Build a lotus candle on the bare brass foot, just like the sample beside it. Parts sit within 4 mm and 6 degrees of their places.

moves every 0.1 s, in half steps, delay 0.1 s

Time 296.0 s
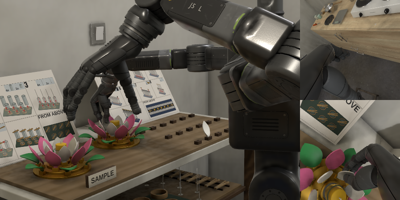C511 R454608693521597487427524564000t515539624i524552625m506553625r490542556l478542551e540551672 L476551470500600500598500518096t515512623i521394624m504394625r487393622l472396602e553525419

R499504503
R499506503
R500506500499500498500t500507497i499496498m500496498r499501500
R500504500t500502499i500499499m500499499r500501500
Rt500499500i500501500m500501500r500499500
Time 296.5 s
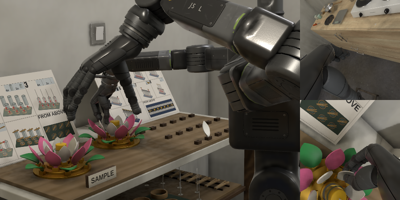C511 R454609693521597487427524564000t515539624i524552625m506553625r490542556l478542551e540551672 L476551470500600500598500518096t515512623i521394624m504394625r487393622l472396602e553525419

R500500500t500499500i500502500m500502500r500499500
Rt500498500i500502500m500502500
Rt500498500i500503500m500502500
Rt500495500i500507500m500506500r500500501l500499501
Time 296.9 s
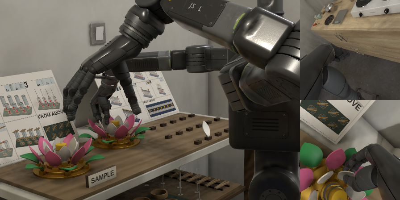C511 R454609693521597487427525564002t515537624i524554625m506555625r490542556l478542551e540552672 L476551470500600500598500518096t515512623i521394624m504394625r487393622l472396602e553525419

Ri500507500m500506500r500498503l500499504
Rr500499506l500499503
Rr500499504l501499506
Rm500501500r500500503
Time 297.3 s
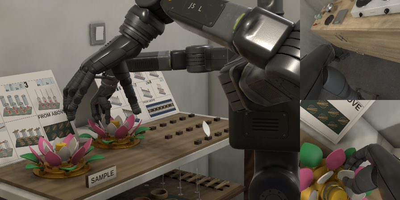C511 R454609693521597487427525564013t515533624i524561625m506561625r490540560l478540554e540552672 L476551470500600500598500518096t515512623i521394624m504394625r487393622l472396602e553525419

R500496500r500500502l501499504
R498492501r500500502
R497484502r500500502
R495476503r500500502
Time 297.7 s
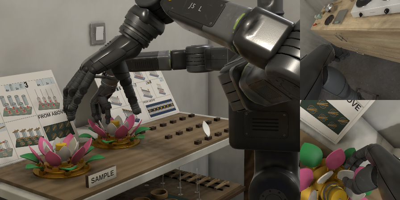C511 R454609693521597487427525564014t515532624i524562625m506562625r490540564l479539559e540551672 L476551470500600500598500518096t515512623i521394624m504394625r487393622l472396602e553525419

R493466505r500500502
R496460508
R510462510e507476507
R526466516
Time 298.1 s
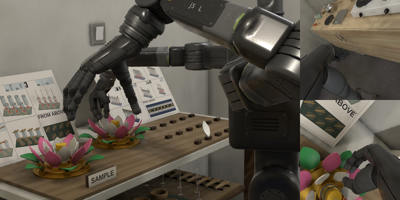C511 R453603694521597487427525564015t515532624i524562625m506562625r490540566l479539560e538549671 L476551470500600500598500518096t515512623i521394624m504394625r487393622l472396602e553525419

R551476521
R572484523497500499500
R592492524
R602496522496498501500
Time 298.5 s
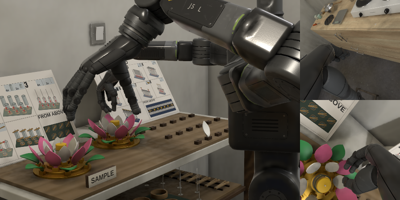C511 R462598698521597487427525564015t515532624i524562625m506562625r490540566l479539560e548546677 L476551470500600500598500518096t515512623i521394624m504394625r487393622l472396602e552526419

R606500517
R607500511
R607498504497500499500
R608500498496500498500
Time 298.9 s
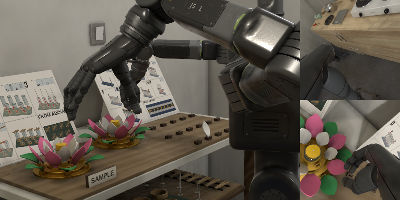C511 R484597701521597485427525563015t515532624i524562625m506562625r490540566l479539560e570547684 L477551470500600500598500518096t515512623i521394624m504394625r487393622l472396602e552526419

R608500494496498498500
R604500489
R605498486
R605500483496500498500
